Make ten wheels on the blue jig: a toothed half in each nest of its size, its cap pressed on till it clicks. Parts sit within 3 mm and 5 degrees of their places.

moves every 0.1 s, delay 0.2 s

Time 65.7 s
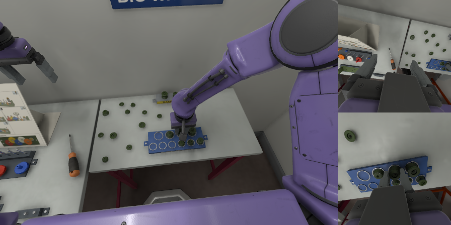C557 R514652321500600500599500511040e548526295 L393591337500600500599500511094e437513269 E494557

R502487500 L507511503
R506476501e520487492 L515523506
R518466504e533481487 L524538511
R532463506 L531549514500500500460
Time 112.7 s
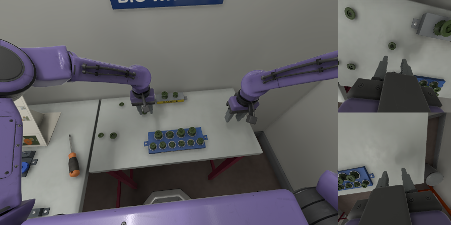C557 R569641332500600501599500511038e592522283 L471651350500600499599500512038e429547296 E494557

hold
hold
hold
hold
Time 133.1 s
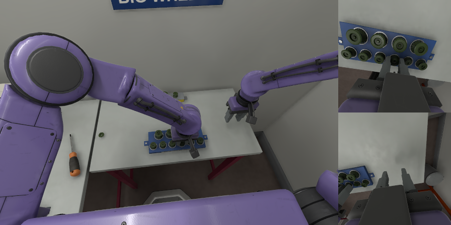C557 R569641332500600501599500511038e593522284 L515654311499600508599500512024e459540292 E494557

hold
L500508500e497508505
L500502500e491508506
L500501500e491507506
L500500500499500500510e494505504
L500500500500500500507
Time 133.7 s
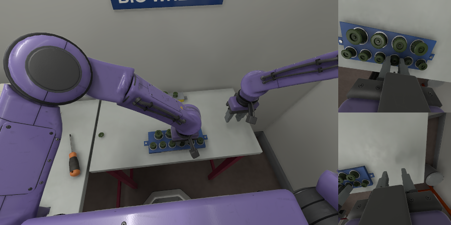C557 R569641332500600501599500511038e592522283 L514653310499600507599500512024e456540292 E494557

L500498499
L494487500500500500500
L485478501499500500500
L466476504
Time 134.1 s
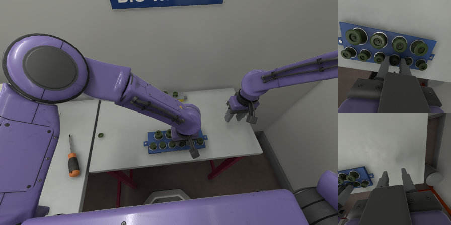C557 R569640332500600501599500511038e592521283 L514653310499600507599500512031e455540292 E494557

L447481506498500500509e450482496
L432490508e440487496
L425496509498500500500
L423500509498500500500
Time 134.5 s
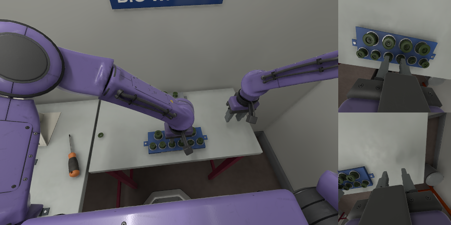C557 R568641332500600500599500511038e592522283 L503646311499600506599500512040e442534290 E494557

L423500509498500500500e437497487
L424500509498500500500e437500484
L424500508e437504480
L423501509e439506476
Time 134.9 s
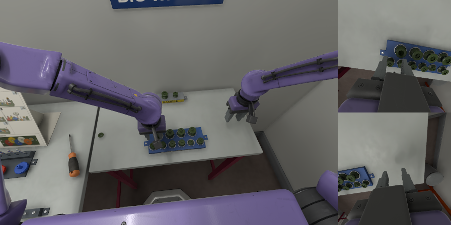C557 R569641332500600500599500511038e592522283 L480646314500600504599499512040e421533286 E494557

L423501509498500501500e442508472
L423501509e445510469
L423502509498500501500e449513468
L423506509e453516468
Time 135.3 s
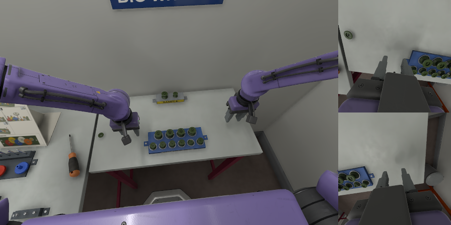C557 R569641332500600500599500511038e593522283 L452646317500600502599499512040e402535278 E494557

L426512509499500500500e459519472
L439518507e470520481
L454522505499500501500e481518491
L474518503
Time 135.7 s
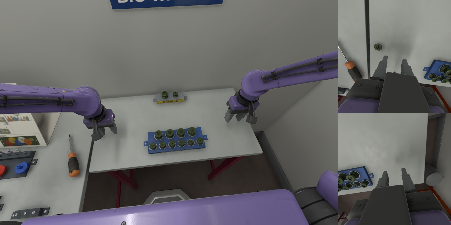C557 R569641332500600500599500511038e593522283 L429649320501600501599499512040e388541268 E494557

L487511502
hold
hold
hold
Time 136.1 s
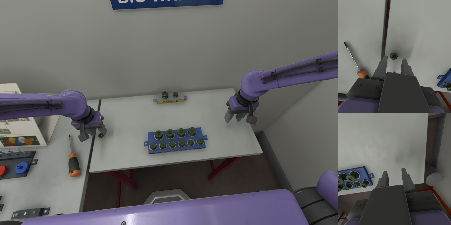C557 R569641332500600500599500511038e592522283 L423653320500600500599500512040e386544268 E494557

L500510500
L499520500
L499523500
L499518500
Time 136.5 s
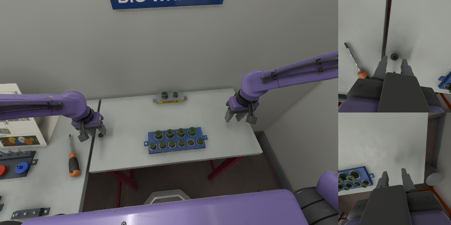C557 R569641332500600501599500511038e592522283 L422656320500600500599500512040e386545269 E494557

L500509501
L500504500
hold
L500500500500500500460
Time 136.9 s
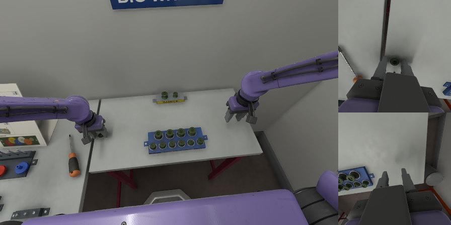C557 R569641332500600501599500511038e592522283 L422660320500600500599500512040e387547271 E494557

L500500500
hold
hold
hold
hold
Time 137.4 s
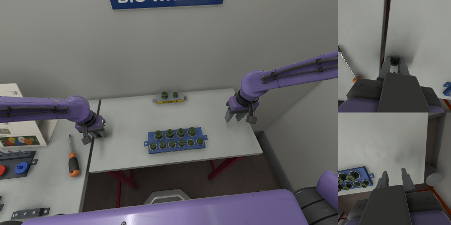C557 R569641332500600500599500511038e592522283 L422660320500600500599500512024e387547272 E494557

L503486500
L509473499e498488489
L525462498
L542463495
L559474493e529478516
L569486493e538482526
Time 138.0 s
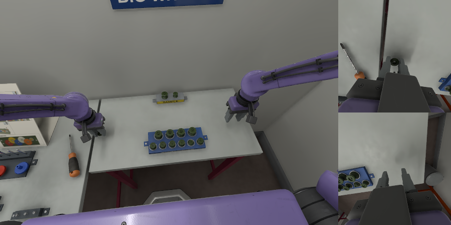C557 R569641332500600500599500511038e593522283 L426652320500600500599500512024e389542270 E494557

L574495493e545488532
L576499492e550490533
L577500491e553493531
L577500491e555496529
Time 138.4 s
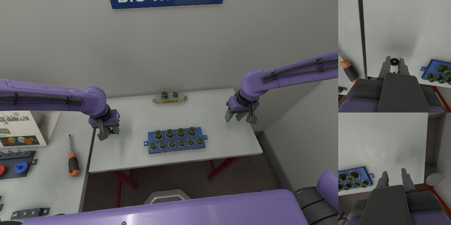C557 R569641332500600500599500511038e592521283 L447647318499600500599501512024e402536279 E494557

L577501492e556499526
L577500492e557501522
L577501493e558504519
L576500493e559506515
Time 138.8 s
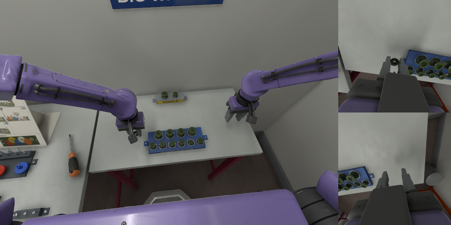C557 R569641332500600501599500511038e592522283 L472647316499600500599501512024e420535288 E494557

L576500492e559509512
L577500492e558511509
L577501492e558515506
L575501493e556517503
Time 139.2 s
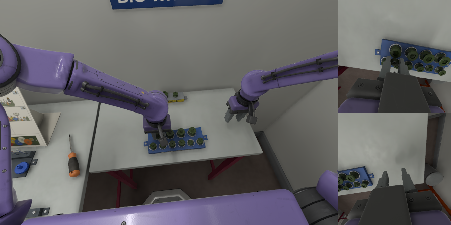C557 R569641332500600501599500511038e592522283 L499647313499600500599501512024e439538292 E494557

L565503494e549517500
L552503496e539516499
L532503497
hold
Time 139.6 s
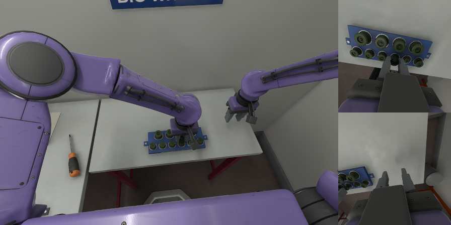C557 R569641332500600501599500511038e592522283 L518648311499600500599501512024e456543293 E494557

hold
hold
L500500501
hold
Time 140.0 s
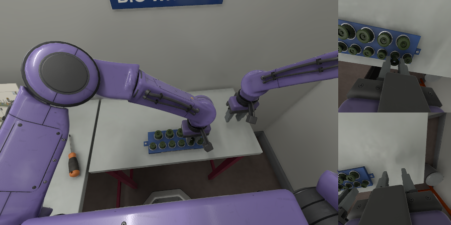C557 R569641332500600501599500511038e592522283 L524648311500600500599500512024e459544293 E494557

hold
L500506500
L501511501e501510504
L501514501e500514506
L501513501e496515507
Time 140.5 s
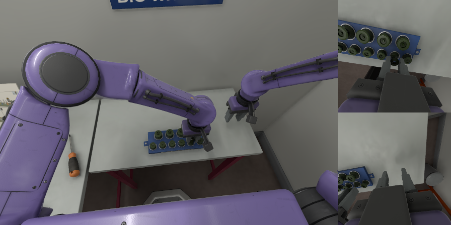C557 R569641332500600501599500511038e592522283 L524649311500600500599500512024e459545293 E494557

L500513500e496515507
L500512500e496516507
L500512500e497515506
L500515500e497514505
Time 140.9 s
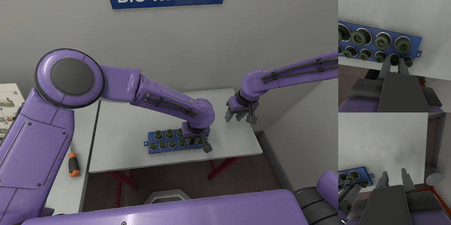C557 R569641332500600501599500511038e592522283 L525653311500600500599500512024e458550295 E494557

L500516500e499513504
hold
hold
hold
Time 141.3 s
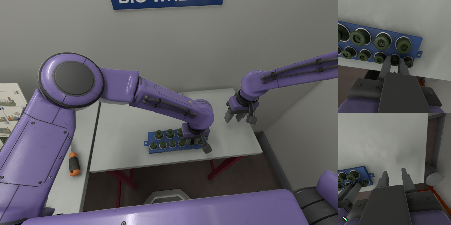C557 R569641332500600501599500511038e593522284 L525654312500600501599499512024e457552297 E494557

L500508500
L500502500499500500500
L500501500
L500500500499500500510
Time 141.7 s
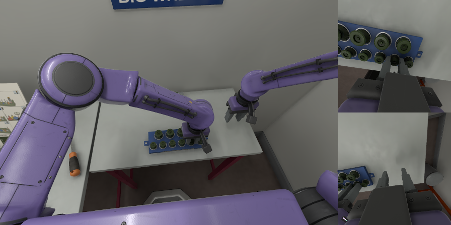C557 R569641332500600501599500511038e592522283 L525653311500600500599500512024e457552297 E494557

L500500500500500500507
hold
hold
L500497500
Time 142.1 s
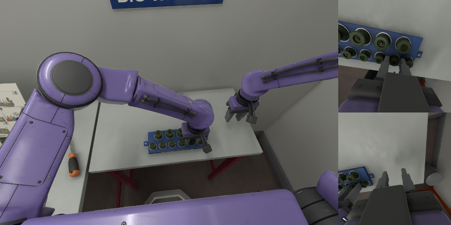C557 R569641332500600501599500511038e592521283 L525653311500600500599500512031e457551296 E494557

L499486500
L497470500e489484497
L492452501e480473494
L484441501e471468492
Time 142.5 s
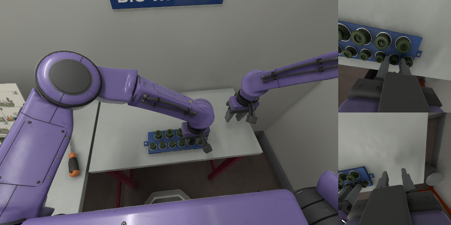C557 R569641332500600500599500511038e592522283 L524650311500600500599500512031e456549296 E494557

L468443502e459466490
L452454503e449469489
L438472504e440477489
L429487505e436485488
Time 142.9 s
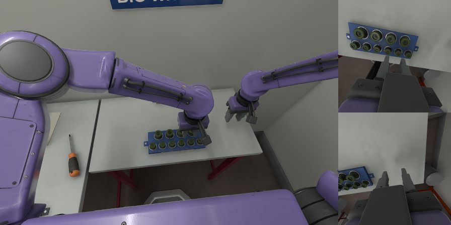C557 R568641332500600500599500511038e592522283 L517633312500600501599499512031e444539293 E494557

L424496505e434493487
L423500505e434496483
L422501504e434500479
L424502504e437503476
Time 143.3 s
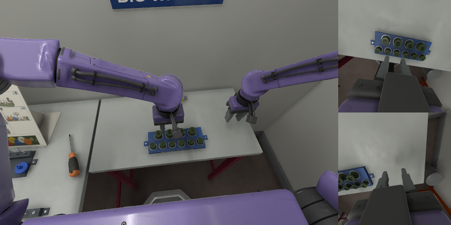C557 R569641332500600500599500511038e592522283 L494629313501600501599499512031e423535289 E494557

L434504503e447506477
L448505502e459507481
L468505501e476505488
L484503501
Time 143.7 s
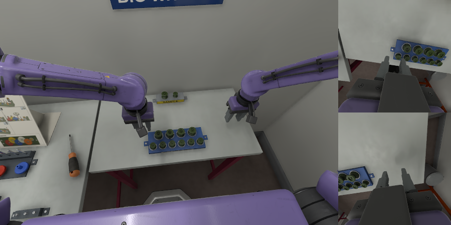C557 R569641332500600500599500511038e593522283 L473630314501600500599499512031e405536281 E494557

hold
hold
hold
hold
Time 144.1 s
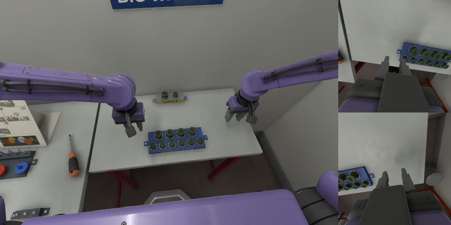C557 R569641332500600500599500511038e592522283 L468631315500600500599500512031e402537280 E494557

hold
hold
hold
hold
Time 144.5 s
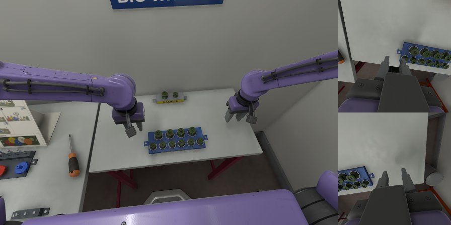C557 R569641332500600500599500511038e592522283 L468631315500600500599500512031e402537280 E494557

hold
hold
hold
hold
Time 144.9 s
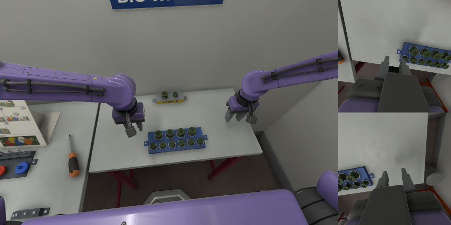C557 R569641332500600500599500511038e592522283 L468631315500600500599500512031e402537280 E494557

done
